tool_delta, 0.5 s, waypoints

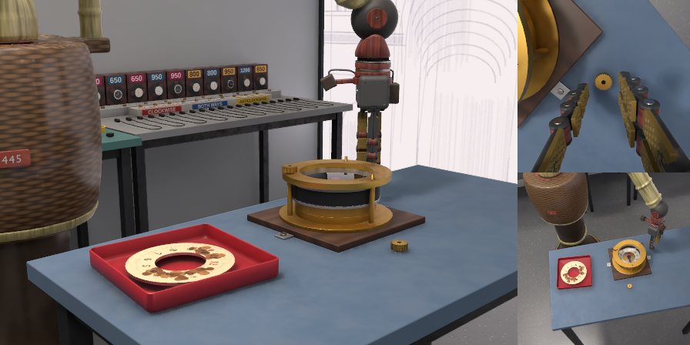R 204 280 1179, 0 100 0, 7 0 100, 37. Camera 334, 0 23 97, 100 1 0

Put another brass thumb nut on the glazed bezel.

R501500520501500499500
